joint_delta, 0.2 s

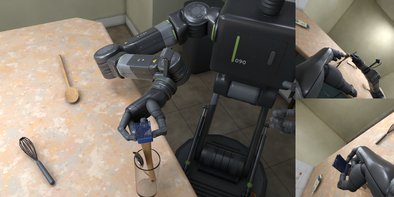R joints 70 46 -53 124 14 -86 152, 576 -180 216, 83 51 -21, 50 -86 -14, 19, tips 17 23 107, 17 69 108, 6 46 62, -10 43 55, -22 42 51. L joints 43 44 -7 136 -99 58 -90, 378 84 274, -9 -99 -14, -100 9 -2, 96, tips 15 12 123, 21 -106 124, 4 -106 125, -13 -107 122, -28 -104 102. Torso joints 253. Camera 958 -12 773, -65 -28 -71, -40 92 1

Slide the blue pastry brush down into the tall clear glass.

R456514491510464526530484t500507498i501492497m500500500r500500500l501499500 L499500500500500500500500
